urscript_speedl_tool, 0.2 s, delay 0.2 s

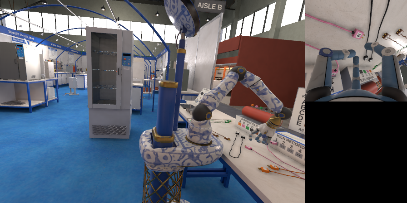R 720 405 891, -10 89 45, -27 -45 85, 27, tips 0 -10 133, 28 16 146, -20 11 147. Base. Camera 1325, 1 20 98, 100 -6 0

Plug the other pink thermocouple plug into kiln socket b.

speedl(in_tool([0.026, -0.001, 0.015, -0.01, 0.14, -0.28]), a=5)
rq_move(205)
set_thumb([0.000, 0.000, 0.000])
set_index([0.000, 0.000, 0.000])
set_middle([0.000, 0.000, 0.000])
set_base([0.000, 0.000, 0.00])
